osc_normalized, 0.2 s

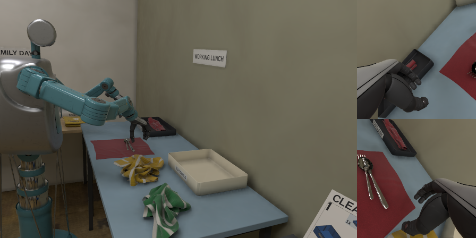R 520 -144 91, 0 0 -100, 92 39 0, 60, tips 15 11 124, 21 86 126, 4 86 125. L 517 216 129, 0 0 -100, -99 11 0, 31, tips 15 -23 124, 21 -70 126, 4 -69 125. Base. Camera 165 -1489 551, 38 89 -24, 92 -38 5

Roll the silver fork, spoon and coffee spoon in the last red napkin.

[0.042, 0.012, -0.014, -0.001, 0.001, 0.068, 0.18, 0.000, 0.037, 0.000, 0.000, -0.044, 0.000, 0.000, -0.046, 0.000, 0.046, -0.063, -0.032, 0.002, 0.002, -0.115, 0.48, 0.000, -0.012, -0.003, 0.000, 0.013, -0.003, 0.000, 0.000, 0.000, 0.000, 0.000, 0.000]
